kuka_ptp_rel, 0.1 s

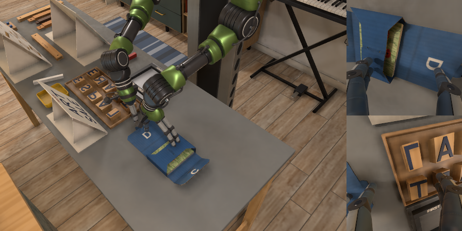R joints -13 -5 84 23 -65 120, 416 -132 33, -9 -22 -97, -40 -89 24, 126, tips 0 -70 148, 12 74 147, -12 73 147. L joints -22 7 71 26 -73 98, 461 53 35, 3 24 -97, -13 -96 -24, 126, tips 0 74 146, 12 -74 147, -12 -74 147. Torso joints 819. Base. Camera 969 446 845, -56 -37 -74, -51 86 -3

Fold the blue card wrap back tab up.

R: SET_thumb({thumb_x 0.0, thumb_y -1.6, thumb_z -0.4})
